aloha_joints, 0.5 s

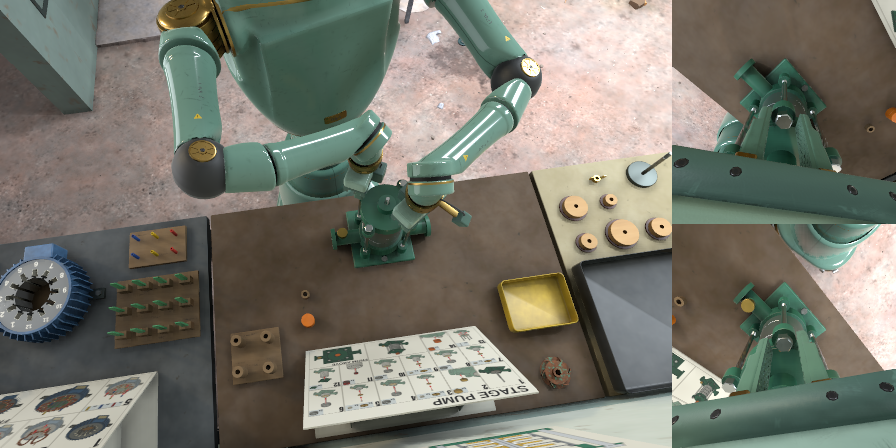R joints 102 16 -107 113 116 -87 76, 358 -25 215, 0 0 -100, -71 71 0, 29. L joints 80 16 -80 87 116 -118 -52, 476 42 214, -1 1 -100, 33 -94 -1, 29. Torso joints 392. Base. Camera 727 -230 1078, -34 13 -93, 40 92 -2
[1.400, 0.279, -1.389, 1.524, 2.022, -2.062, -0.900, 0.27, 1.788, 0.284, -1.871, 1.976, 2.031, -1.521, 1.331, 0.27, 0.392, 0.000, 0.000, 0.000]

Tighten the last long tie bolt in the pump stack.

[1.537, 0.292, -1.561, 1.526, 2.064, -1.882, 0.157, 0.27, 1.688, 0.311, -1.759, 1.980, 2.031, -1.671, 0.551, 0.27, 0.389, 0.000, 0.000, 0.000]
